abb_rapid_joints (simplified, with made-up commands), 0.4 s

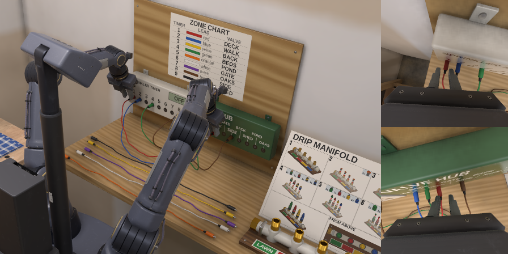R joints -20 32 4 72 -36 65 39, 601 -116 146, 42 -6 -91, -15 -99 0, 20. L joints -2 24 -1 71 -25 60 12, 606 302 146, 42 6 -91, 14 -99 0, 21. Torso joints 414. Base. Camera -671 -812 1026, 73 46 -52, 57 -82 7
T_ROB_R: MoveAbsJ [-20.1,31.6,3.8,71.9,-35.9,64.8,39.4], v10, fine, tool0;
T_ROB_R: g_MoveTo 20.5;
T_ROB_L: MoveAbsJ [-1.9,24.1,-1.2,71.4,-24.7,60.2,12.0], v10, fine, tool0;
T_ROB_L: g_MoveTo 20.6;
Set_torso [414.0];
Set_base [0.0,0.0,0.0];

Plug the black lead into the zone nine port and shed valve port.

T_ROB_R: MoveAbsJ [-23.5,23.0,-1.8,82.4,-38.8,67.7,57.2], v200, fine, tool0;
T_ROB_L: MoveAbsJ [-10.0,16.7,-6.8,82.3,-32.7,61.5,36.0], v150, fine, tool0;
Set_base [-0.1,0.0,0.0];
